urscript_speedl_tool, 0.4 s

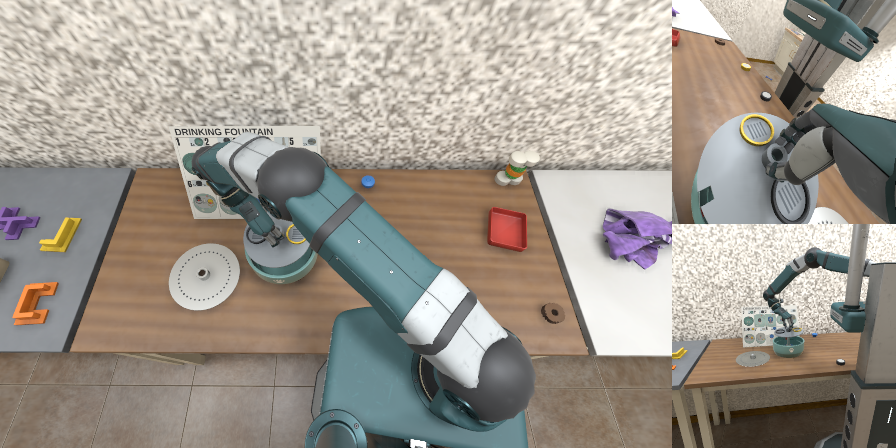R -160 751 378, 21 97 12, 50 0 -87, 26, tips 15 24 125, 22 66 125, 4 64 126. Base. Camera 923, 0 88 47, 100 0 0

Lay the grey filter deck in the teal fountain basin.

speedl(in_tool([-0.011, 0.000, 0.050, 0.04, -0.09, -0.09]), a=5)
rq_move(224)
set_thumb([0.000, 0.000, 0.000])
set_index([0.000, 0.000, 0.000])
set_middle([-0.001, 0.000, -0.003])
set_base([0.000, 0.000, 0.000])
